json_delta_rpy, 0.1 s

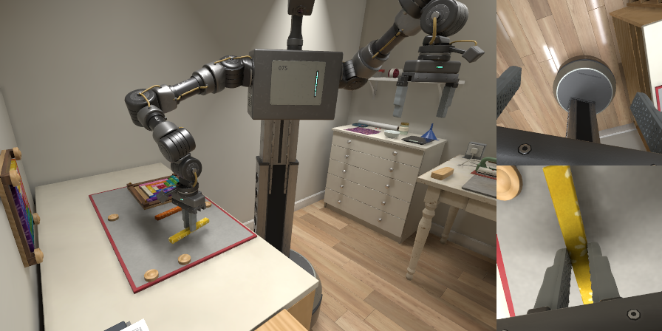R 433 -416 67, 1 0 -100, -69 -72 0, 19. L 590 183 468, 0 0 -100, 0 -100 0, 110. Base. Camera 1197 -325 562, -93 12 -35, 12 99 3

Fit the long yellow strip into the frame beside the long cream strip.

{"right": {"position": {"x": -17.0, "y": -11.4, "z": 2.3}, "rotation": {"roll": 0.1, "pitch": 0.4, "yaw": 3.9}, "grip": 0.00}}
